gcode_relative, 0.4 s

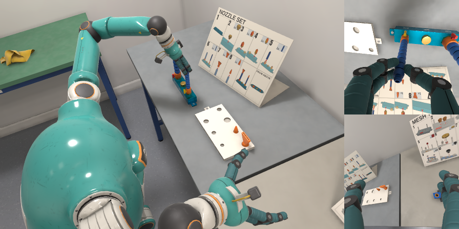R 386 -321 328, 83 25 -50, 2 -91 -42, 126, tips 0 -75 146, 12 74 147, -12 74 147. L 471 334 170, 34 -8 -94, 0 100 -8, 7, tips 0 11 143, 12 -13 146, -12 -13 146. Base. Camera 175 -558 885, 15 68 -72, 92 -36 -14

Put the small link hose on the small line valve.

T2 G91 G1 X-1.9 Y0.3 Z13.9 A0.0 B0.0 C0.0 S0.0
